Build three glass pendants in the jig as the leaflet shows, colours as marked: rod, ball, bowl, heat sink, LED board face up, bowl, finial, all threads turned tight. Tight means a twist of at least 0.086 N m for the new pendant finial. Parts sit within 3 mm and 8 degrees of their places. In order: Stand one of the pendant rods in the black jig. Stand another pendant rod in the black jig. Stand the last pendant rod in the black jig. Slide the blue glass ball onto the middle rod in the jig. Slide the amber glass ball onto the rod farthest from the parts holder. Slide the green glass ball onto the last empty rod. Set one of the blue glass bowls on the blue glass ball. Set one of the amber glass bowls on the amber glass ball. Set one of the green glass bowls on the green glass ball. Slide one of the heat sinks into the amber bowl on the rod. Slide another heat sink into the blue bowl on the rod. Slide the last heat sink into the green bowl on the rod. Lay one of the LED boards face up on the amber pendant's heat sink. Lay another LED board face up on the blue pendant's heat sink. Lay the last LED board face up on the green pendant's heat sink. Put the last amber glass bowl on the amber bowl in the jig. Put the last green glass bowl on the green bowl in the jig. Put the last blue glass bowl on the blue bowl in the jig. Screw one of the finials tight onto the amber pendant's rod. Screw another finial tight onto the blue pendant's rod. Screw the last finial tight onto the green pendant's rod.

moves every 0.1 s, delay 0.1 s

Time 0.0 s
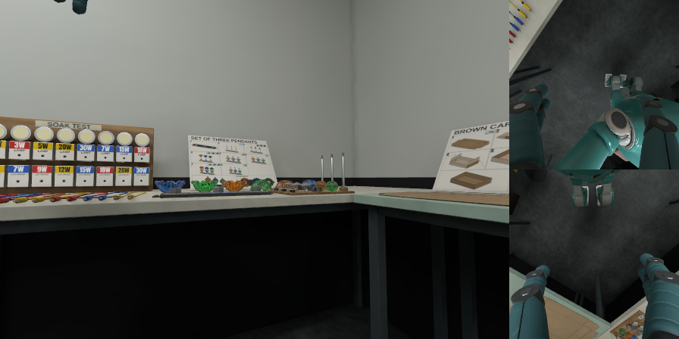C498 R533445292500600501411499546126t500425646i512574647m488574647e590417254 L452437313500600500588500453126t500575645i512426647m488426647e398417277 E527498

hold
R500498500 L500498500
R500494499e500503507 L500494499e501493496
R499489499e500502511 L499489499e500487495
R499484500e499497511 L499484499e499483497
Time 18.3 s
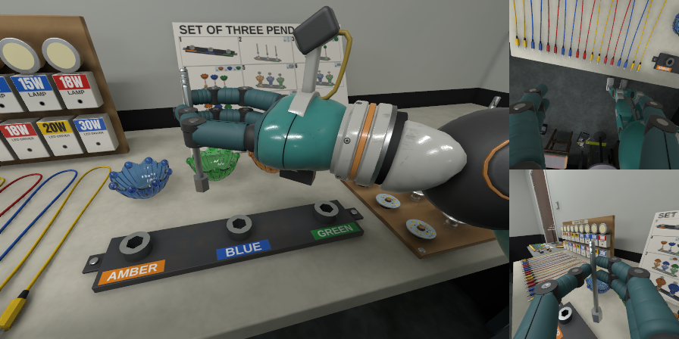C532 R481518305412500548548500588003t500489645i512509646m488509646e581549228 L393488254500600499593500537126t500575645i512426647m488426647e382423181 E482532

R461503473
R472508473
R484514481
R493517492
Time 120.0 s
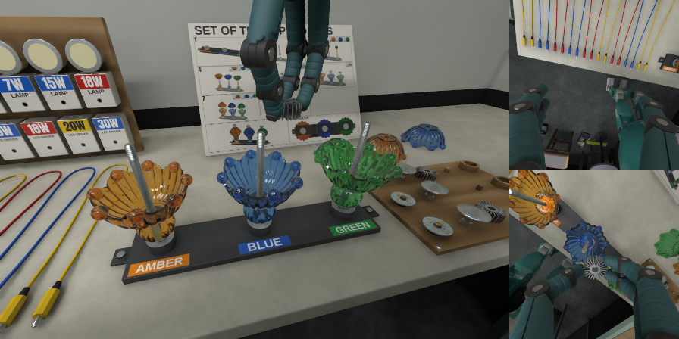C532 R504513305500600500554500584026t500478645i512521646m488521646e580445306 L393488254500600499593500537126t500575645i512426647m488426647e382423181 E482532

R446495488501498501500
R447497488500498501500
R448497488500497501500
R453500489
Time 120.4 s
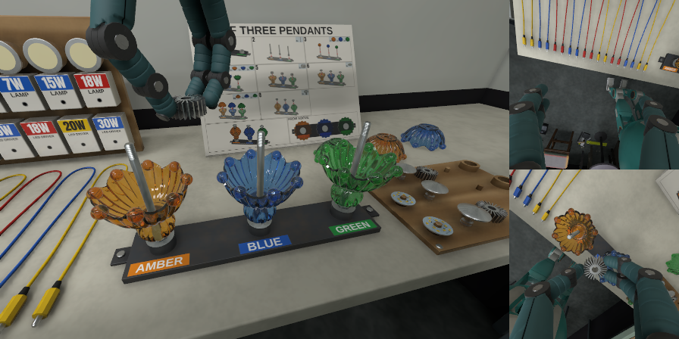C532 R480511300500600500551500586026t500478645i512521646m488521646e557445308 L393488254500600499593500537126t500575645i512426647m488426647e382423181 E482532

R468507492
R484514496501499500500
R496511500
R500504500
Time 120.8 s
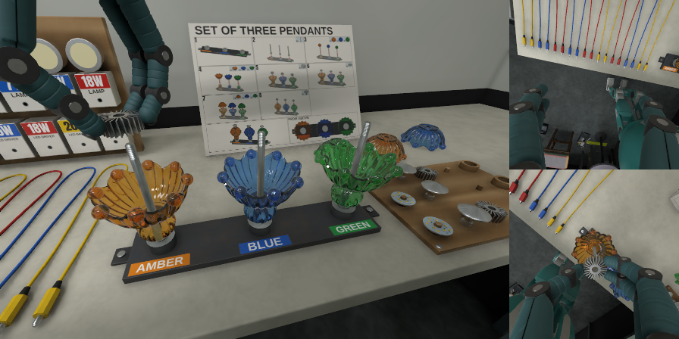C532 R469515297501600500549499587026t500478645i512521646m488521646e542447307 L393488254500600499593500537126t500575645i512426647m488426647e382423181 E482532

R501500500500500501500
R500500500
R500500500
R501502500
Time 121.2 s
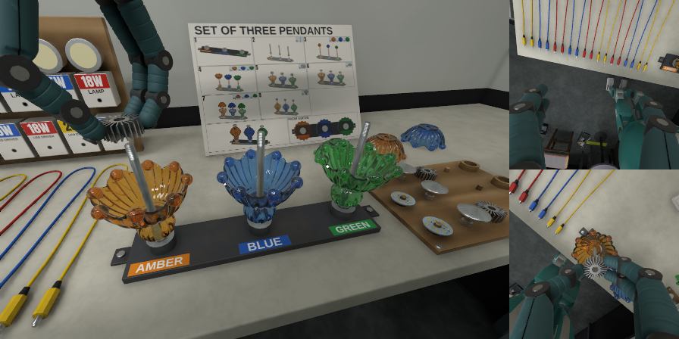C532 R469515297500600500549500587026t500478645i512521646m488521646e542448307 L393488254500600499593500537126t500575645i512426647m488426647e382423181 E482532

R501504499
R501505499
R500504499
R500505500
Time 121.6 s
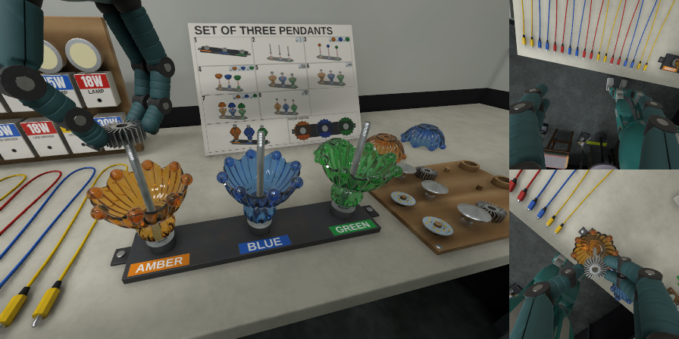C532 R469516297500600500549500587026t500478645i512521646m488521646e542449307 L393488254500600499593500537126t500575645i512426647m488426647e382423181 E482532

R500507500e499500500
R500513500
R500519500
R500529500
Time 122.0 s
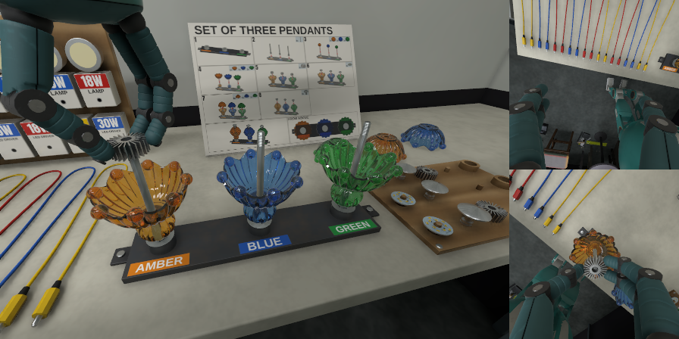C532 R469521297500600500549500587026t500478645i512521646m488521646e542449307 L393488254500600499593500537126t500575645i512426647m488426647e382423181 E482532

R500532500
R500526500
R500516500
R500507500
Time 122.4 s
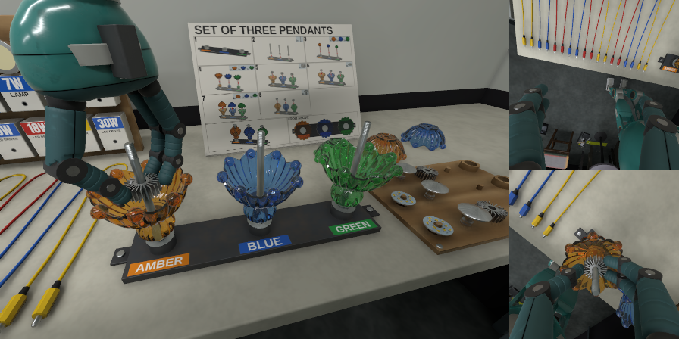C532 R469532297500600500549500587026t500478645i512521646m488521646e541457308 L393488254500600499593500537126t500575645i512426647m488426647e382423181 E482532

hold
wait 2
Rt500504499i500497499m500497499
R500499500t500500501i500499500m500499500
R500497500t500498500i500502500m500502500
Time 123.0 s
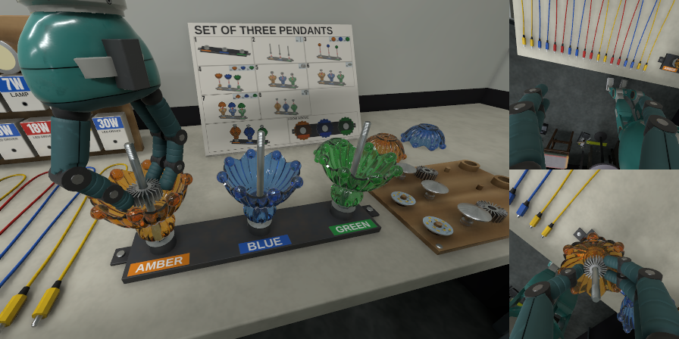C532 R469533297500600500549500587026t500478645i512522646m488521646e541458308 L393488254500600499593500537126t500575645i512426647m488426647e382423181 E482532

R499495500t500497500i500503500m500503500
R499496500t500497499i500504500m500504500
hold
hold
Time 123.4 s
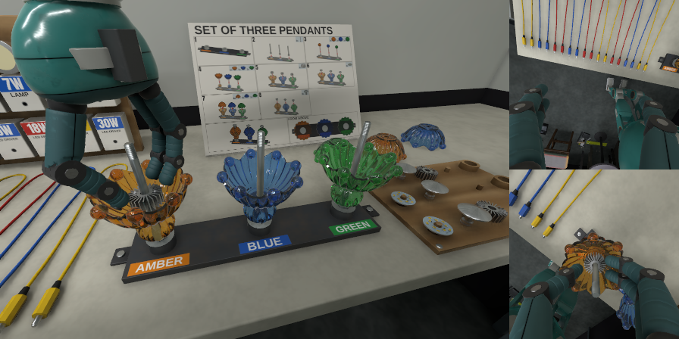C532 R469532297500600500549500587032t500475645i512524646m488524646e541457308 L393488254500600499593500537126t500575645i512426647m488426647e382423181 E482532

Rt500499500m500501500
R500498500t500495500i500504500m500505500
R501489500i500505500m500505500
R503477501
R511464504500497500500t500498500e514476499
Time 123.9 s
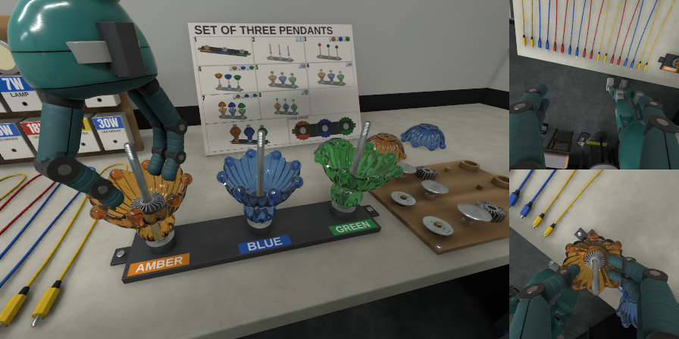C532 R469530297500600500549500587041t500470645i512529646m488529647e541456308 L393488254500600499593500537126t500575645i512426647m488426647e382423181 E482532

R521457508500494500500m500501500
R537464514500489500500
R551481518499485499500
R558494521499483499500
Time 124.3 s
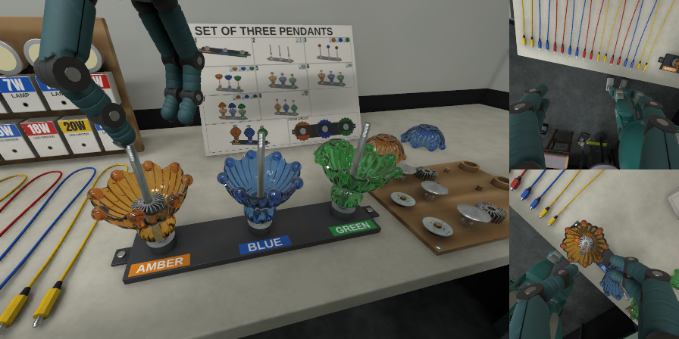C532 R478515300499600501541500591045t500468645i512531646m488530647e552447308 L393488254500600499593500537126t500575645i512426647m488426647e383423181 E482532

R560501522500483500500
R560504522500483500500e560502492
R560504521500483500500e557499486
R559505521499483499500
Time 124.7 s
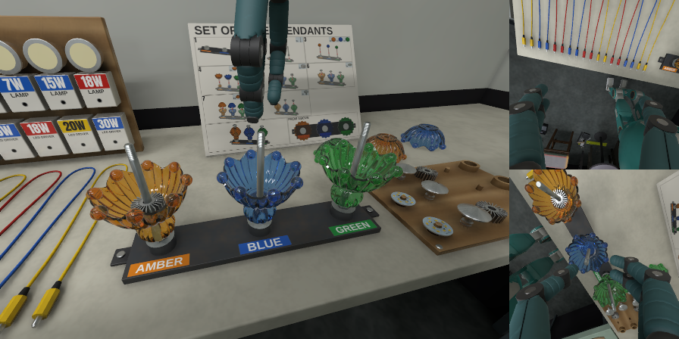C532 R504513309499600501517500599045t500468645i512531646m488531647e578447307 L393488254500600499593500537126t500575645i512426647m488426647e382423181 E482532

R560504522500482499500
R560505521500482500500
R559504521500483500500
R559504521500483500500
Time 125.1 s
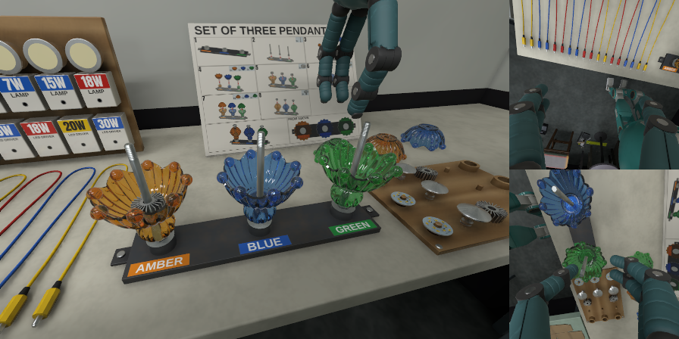C532 R530515318499600500491500600045t500468645i512531646m488531647e601448298 L393488254500600499593500537126t500575645i512426647m488426647e382423181 E482532

R559505522500482499500
R559504522500482499500
R559505522500482500500e524497475
R558511521500483500500e519496478
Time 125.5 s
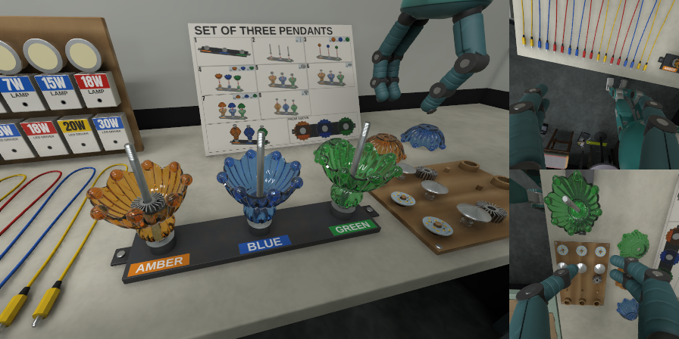C532 R555517327500600500466500594045t500468645i512531646m488531647e616449286 L393488254500600499593500537126t500575645i512426647m488426647e382423181 E482532

R553518519500484500500e514501484
R542527515500488500500
R529535510500491499500
R516540506501495499500
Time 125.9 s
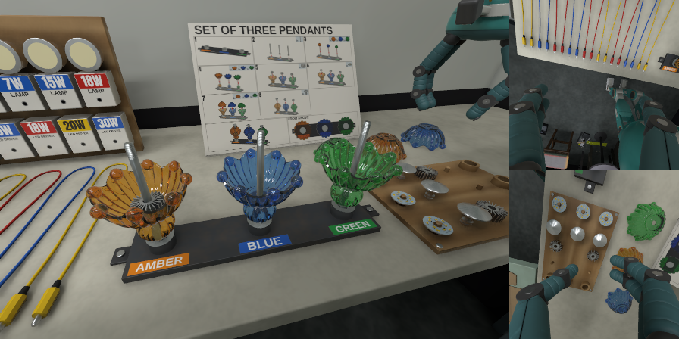C532 R578525335499600499447500585045t500468645i512531646m488531647e623449279 L393488254500600499593500537126t500575645i512426647m488426647e382423181 E482532

R508542502501497500500
R503536500
R500525500
R499513500
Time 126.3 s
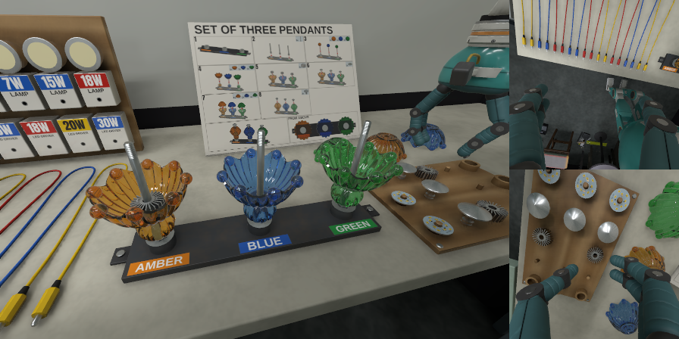C532 R583541337500600500442500581045t500468645i512531646m488531647e622454281 L393488254500600499593500537126t500575645i512426647m488426647e382423181 E482532

R500504500
hold
hold
R500509499
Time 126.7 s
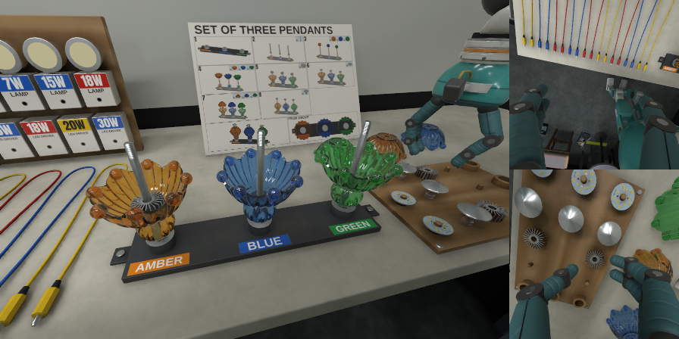C532 R583545337500600500442500581045t500468645i512531646m488531647e622455282 L393488254500600499593500537126t500575645i512426647m488426647e382423181 E482532

R500519499
R500522500
R500519500
R499511500
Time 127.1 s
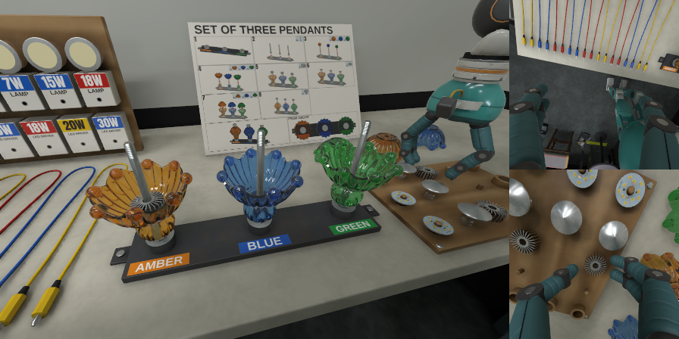C532 R583552337500600500442500581045t500468645i512531646m488531647e621458283 L393488254500600499593500537126t500575645i512426647m488426647e382423181 E482532

R500504499
hold
hold
Rt500504500i500496500m500496500
Rt500511500i500488500m500488500
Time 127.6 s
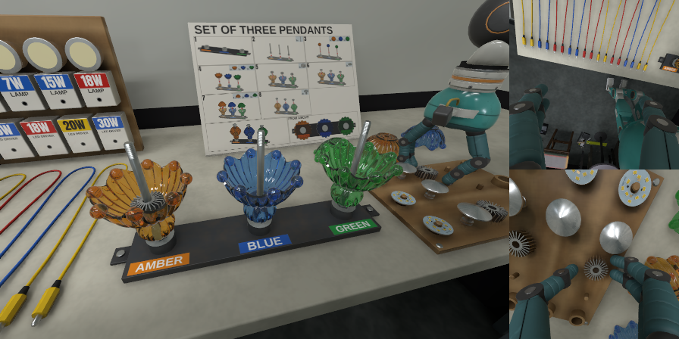C532 R583554337500600500442500581045t500468645i512531646m488530646e621459284 L393488254500600499593500537126t500575645i512426647m488426647e382423181 E482532

R500499501t500511500
Rt500511500i500488500m500488500
Rt500501500i500499500m500499500
Rt500504498i500498498m500498498
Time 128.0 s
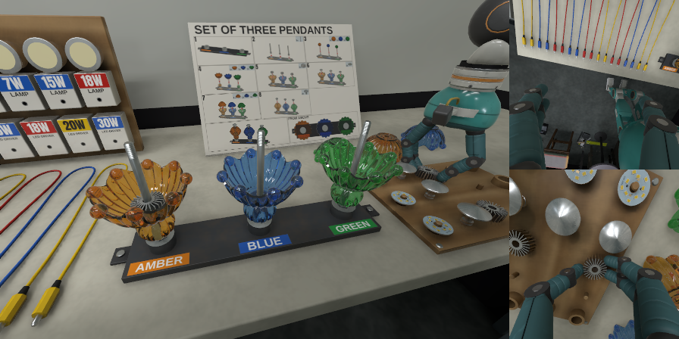C532 R583554337500600500442500581027t500477646i512521647m488521647e621459284 L393488254500600499593500537126t500575645i512426647m488426647e382423181 E482532

Rt500508496i500496497m500496497
Rt500508497i500495498m500495498
Rt500508498i500494499m500493499
hold
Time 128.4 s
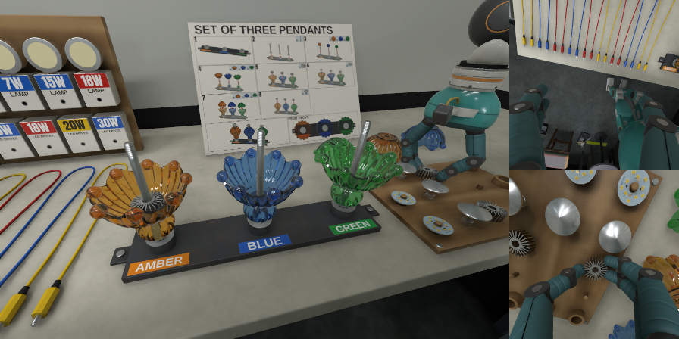C532 R583554337500600500442500581026t500478645i512522646m488521646e621459284 L393488254500600499593500537126t500575645i512426647m488426647e382423181 E482532

hold
hold
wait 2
R500498500
R500490500
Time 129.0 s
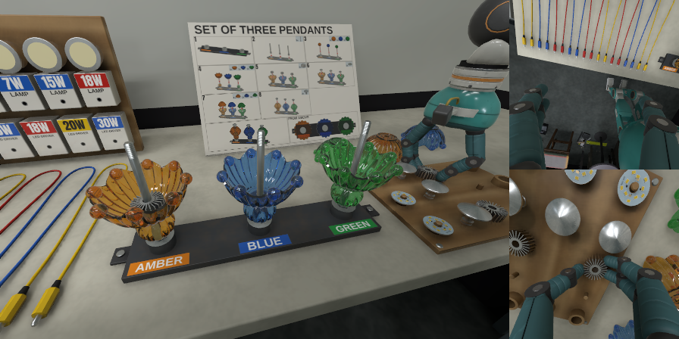C532 R583554337500600500442500581026t500478645i512521646m488521647e621459284 L393488254500600499593500537126t500575645i512426647m488426647e382423181 E482532

R499479500
R494465498
R488455495499498500500e502480493
R478454492499496500500
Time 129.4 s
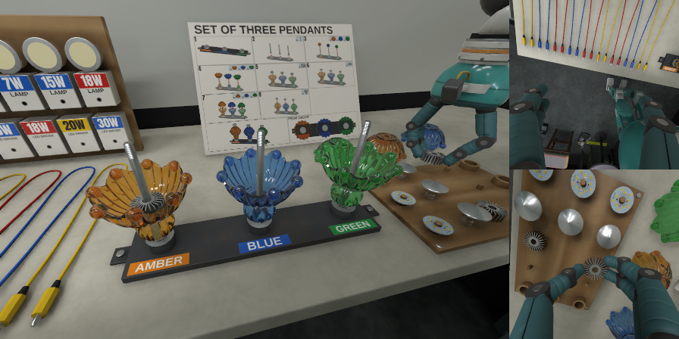C532 R581542336500600500442500581026t500478645i512521646m488521647e622456282 L393488254500600499593500537126t500575645i512426647m488426647e382423181 E482532

R469459488500495500500
R461469484500494499500
R455475482500493499500
R453481481499493500500
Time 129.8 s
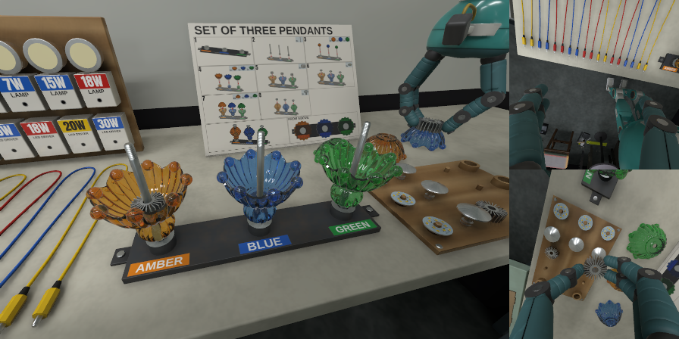C532 R567526330500600500435500576026t500478645i512521646m488521647e621450281 L393488254500600499593500537126t500575645i512426647m488426647e382423181 E482532

R452483481499493501500
R452484481500493500500
R451484480500492500500e475495521
R451484480499492500500e471494522
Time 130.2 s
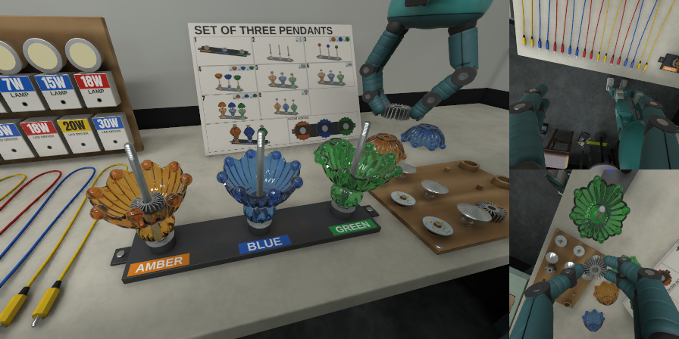C532 R546519322501600500427500569026t500478645i512521646m488521647e613450289 L393488254500600499593500537126t500575645i512426647m488426647e382423181 E482532

R452484481499493500500e468495522
R451484481500493501500e465495521
R452483481500493501500
R452483480500492500500
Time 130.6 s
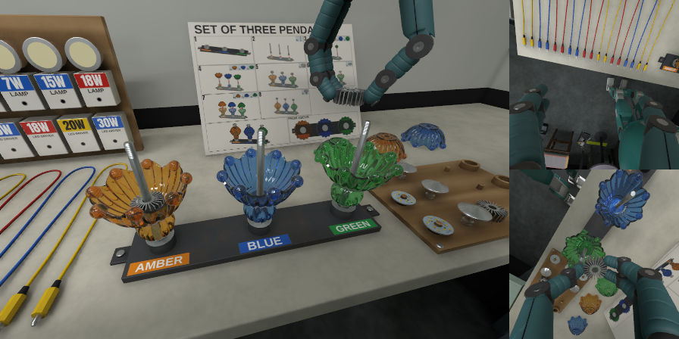C532 R525512314500600500420500560026t500478645i512521646m488521647e599447299 L393488254500600499593500537126t500575645i512426647m488426647e382423181 E482532

R452486481500492500500
R456498483500493500500
R463510485500495501500
R478518490499497501500e478507506
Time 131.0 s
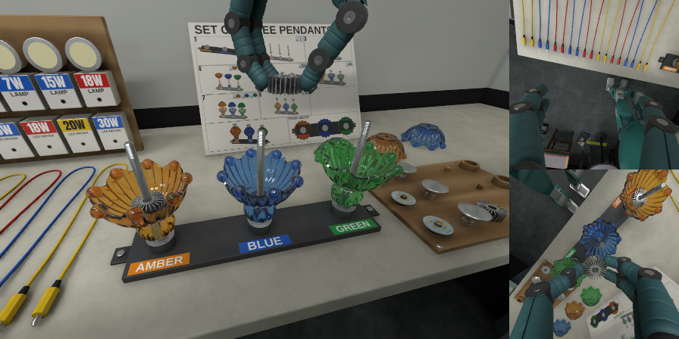C532 R505508306501600500414501551026t500478645i512521646m488521647e581445306 L393488254500600499593500537126t500575645i512426647m488426647e382423181 E482532

R492519496
R499512500
R501506500500500500500
hold
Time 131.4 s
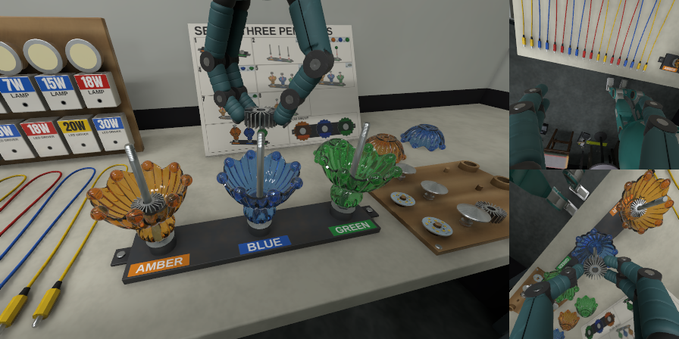C532 R501515304500600499413500550026t500478645i512521646m488521647e575449308 L393488254500600499593500537126t500575645i512426647m488426647e382423181 E482532

hold
R500503500
R500507500
R500509500
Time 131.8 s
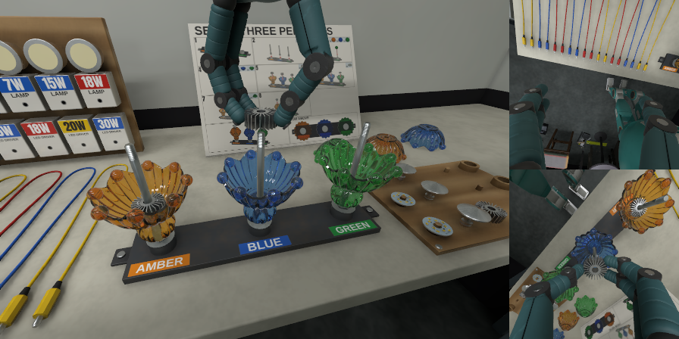C532 R501516304500600500413500550026t500478645i512521646m488521647e575449308 L393488254500600499593500537126t500575645i512426647m488426647e382423181 E482532

R500509500
R500514500
R501520500
R501528500
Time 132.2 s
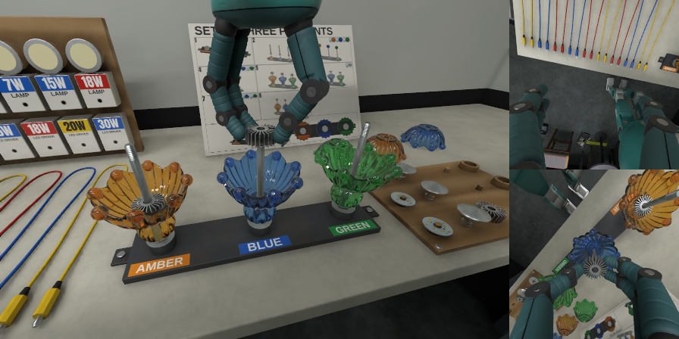C532 R501521304500600500413500550026t500478645i512521646m488521647e575452308 L393488254500600499593500537126t500575645i512426647m488426647e382423181 E482532

R500532500
R499526500
R500516500
R500507500
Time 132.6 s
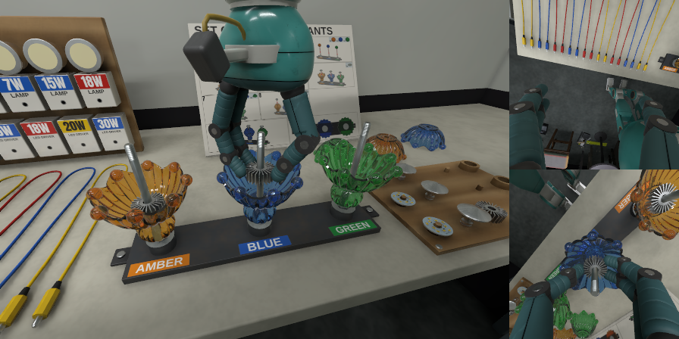C532 R501533304500600500413501550026t500478645i512521646m488521647e574459309 L393488254500600499593500537126t500575645i512426647m488426647e382423181 E482532

hold
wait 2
Rt500504499i500497499m500497499
R500499500t500501500i500499500m500499500
R500496500t500499500i500502500m500502500
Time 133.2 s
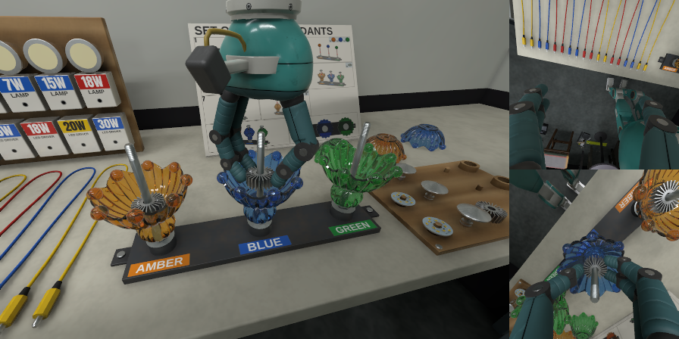C532 R501534304500600500413500550027t500478645i512522646m488521647e574460310 L393488254500600499593500537126t500575645i512426647m488426647e382423181 E482532

R500495500t500497500i500503500m500503500
Rt500496500i500504500m500504500
R500499500
Rm500503500
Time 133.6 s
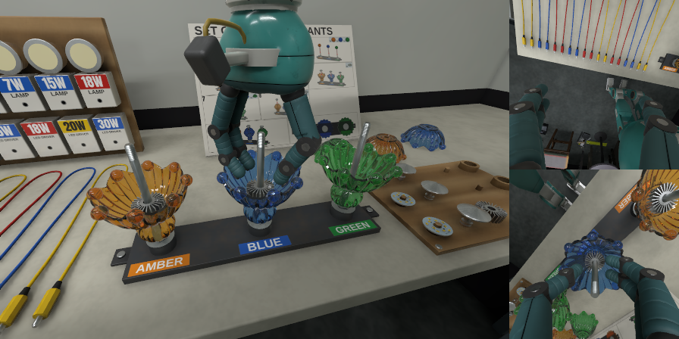C532 R501533304500600500413500550033t500474646i512525647m488525647e574459309 L393488254500600499593500537126t500575645i512426647m488426647e382423181 E482532

hold
R500498500t500497500i500504500m500504500
R500488501t500495500i500505500m500505500e501490499
R502476501e504483498
R509461501500502500500e513476495
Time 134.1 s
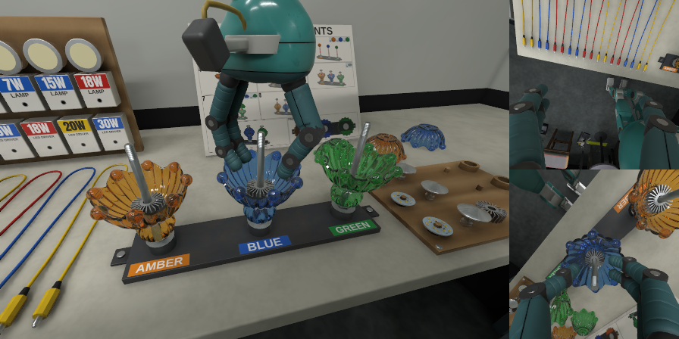C532 R501529305500600500413500550043t500470646i512529647m488530647e574457309 L393488254500600499593500537126t500575645i512426647m488426647e382423181 E482532

R520453501500506500500
R539463503500511500500
R555481504500515500500
R563499505500517500500
